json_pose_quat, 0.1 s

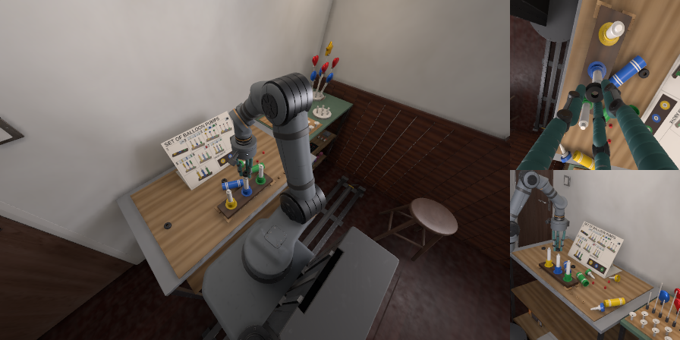R 378 -201 220, -1 1 -100, 50 87 0, 32. Base. Camera -5 116 850, 45 -44 -78, -70 -71 0
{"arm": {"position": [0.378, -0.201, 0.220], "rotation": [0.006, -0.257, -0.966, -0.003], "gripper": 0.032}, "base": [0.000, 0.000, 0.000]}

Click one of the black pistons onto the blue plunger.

{"arm": {"position": [0.384, -0.202, 0.220], "rotation": [0.002, -0.257, -0.966, -0.001], "gripper": 0.000}}
